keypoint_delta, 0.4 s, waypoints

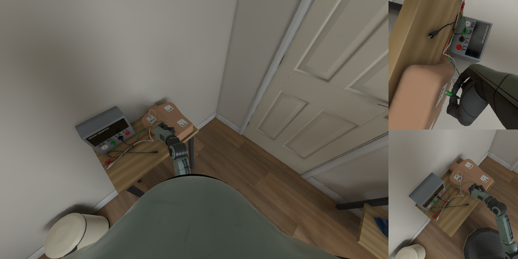R -167 645 500, 13 38 92, -99 -1 14, 0, tips 22 44 128, 25 67 130, 8 54 75, -14 52 67. Base. Camera 749, 0 80 60, 100 0 0

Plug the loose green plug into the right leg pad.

R501512494499486506499485506t505523486i505477484m500500500r500500500 B500500500
